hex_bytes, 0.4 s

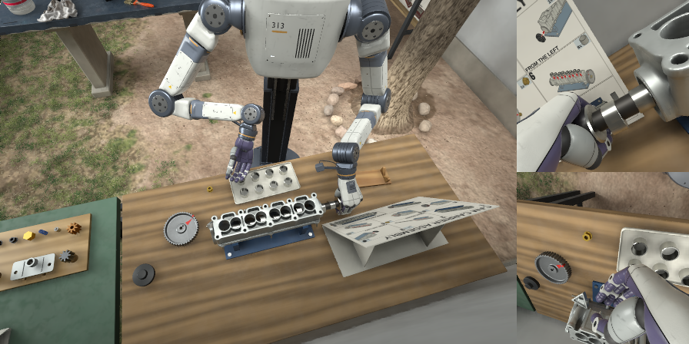R -93 791 433, -35 9 -93, 0 99 10, 19, tips 16 33 122, 21 65 124, 4 69 124, -12 73 122, -27 75 109. L 306 902 350, -7 98 -17, -30 14 94, 0, tips 17 -43 120, 20 -54 122, 5 -35 106, -9 -30 74, -19 -33 68. Base. Camera 950, 1 87 49, 100 -1 0

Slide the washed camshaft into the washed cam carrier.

92476D97959AC3ED209F77EE74C82180085681080082480A800800800800800800800800800800800800FFF800800800800800800800800800800800800800800800800800800
